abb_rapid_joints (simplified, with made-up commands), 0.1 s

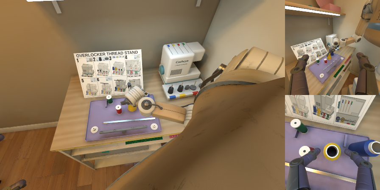R joints 3 18 -25 98 30 -74 119, 415 -347 86, 43 -26 -86, -52 -85 0, 65, tips 0 -41 146, 0 40 147. L joints 26 44 -20 109 -62 29 134, 346 112 392, 1 -99 -13, -100 -1 -2, 126, tips 0 75 146, 0 -74 147. Torso joints 662. Base. Head -48 52. Camera 65 -55 725, 41 -46 -79, -74 -67 0
T_ROB_R: MoveAbsJ [2.7,18.4,-24.6,97.8,29.6,-74.1,119.2], v10, fine, tool0;
T_ROB_R: g_MoveTo 64.8;
T_ROB_R: Set_thumb [0.0,-41.0,145.7];
T_ROB_R: Set_index [0.0,40.3,146.7];
T_ROB_L: MoveAbsJ [26.4,43.9,-19.8,108.8,-62.2,29.4,133.8], v10, fine, tool0;
T_ROB_L: g_MoveTo 126.1;
T_ROB_L: Set_thumb [0.0,74.6,146.0];
T_ROB_L: Set_index [0.0,-74.1,146.5];
Set_torso [661.8];
Set_base [0.0,0.0,0.0];
Set_head [-47.9,51.7];

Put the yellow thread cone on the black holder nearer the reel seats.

T_ROB_R: MoveAbsJ [2.7,18.4,-24.6,97.8,29.6,-74.0,119.2], v10, fine, tool0;
T_ROB_R: g_MoveTo 58.1;
T_ROB_R: Set_thumb [0.0,-36.0,145.7];
T_ROB_R: Set_index [0.0,35.3,146.7];
Set_base [-0.1,-0.2,0.0];
